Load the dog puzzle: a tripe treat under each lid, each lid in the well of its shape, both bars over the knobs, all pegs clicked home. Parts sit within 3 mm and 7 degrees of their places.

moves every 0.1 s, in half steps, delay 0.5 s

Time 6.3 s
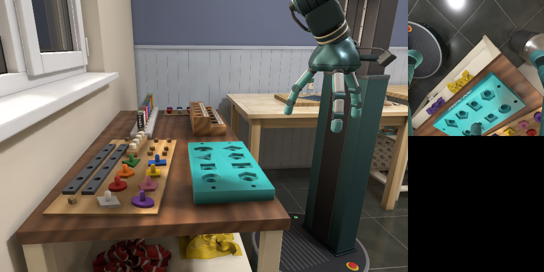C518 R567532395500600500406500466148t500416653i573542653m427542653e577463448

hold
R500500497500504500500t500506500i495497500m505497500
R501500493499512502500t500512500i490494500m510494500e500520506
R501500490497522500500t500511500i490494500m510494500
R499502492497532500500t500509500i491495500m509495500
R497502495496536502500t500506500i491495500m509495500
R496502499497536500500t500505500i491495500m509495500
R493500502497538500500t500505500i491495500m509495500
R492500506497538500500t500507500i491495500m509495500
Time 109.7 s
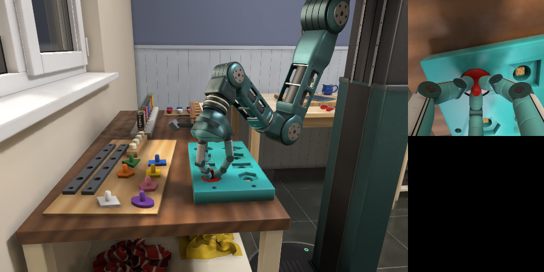C518 R507573410500600500557500582010t500487652i511507652m488507652e562555451

R445472482500506500500
R424490475499512502500i502501500
R411500472497514503500
R406506468497514503500t500499500
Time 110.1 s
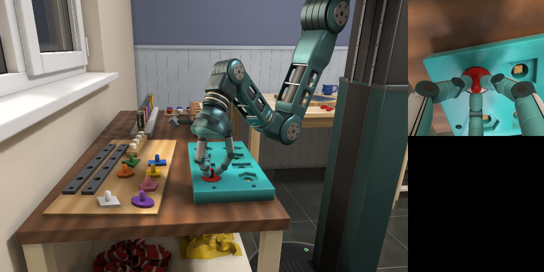C518 R506570410500600500558500582015t500485652i513508652m486508652e560555450

R402508467497514503500
R402508467499512504500
R402508467499512504500
R404508469497512503500
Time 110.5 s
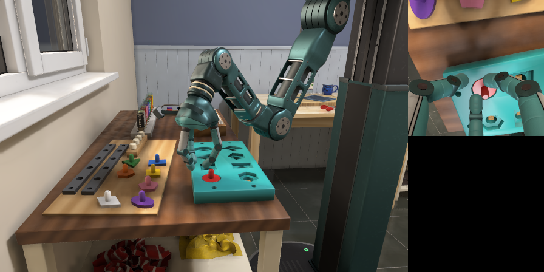C518 R493565405499600500562500578025t500479652i518510652m482511652e547547444

R412508471496514505500
R425508474498514506500
R439510480499510504500
R450510482
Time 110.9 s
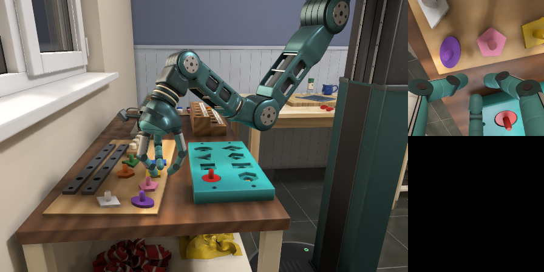C518 R472566398498600500569502572026t500479652i518510652m481511652e536537438

R465512486
R478512492
hold
R497502500
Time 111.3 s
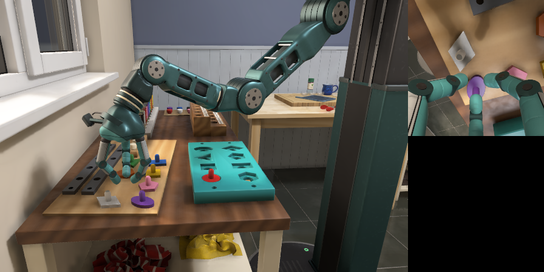C518 R454568393497600499576503565026t500479652i518510652m481511652e526524434

hold
hold
R500506500499500502500
R501514498
